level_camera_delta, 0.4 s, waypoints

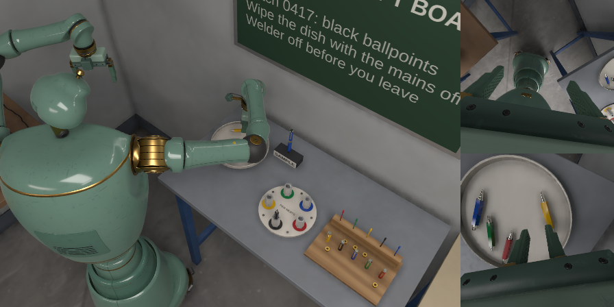R 22 1253 1104, -16 99 1, 10 1 100, 28. L -495 965 1087, 0 100 0, 100 0 0, 110. Base. Camera 2166, -2 79 61, 100 3 0

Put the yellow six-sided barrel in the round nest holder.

R496510524502490520500 L500500500 B500500500
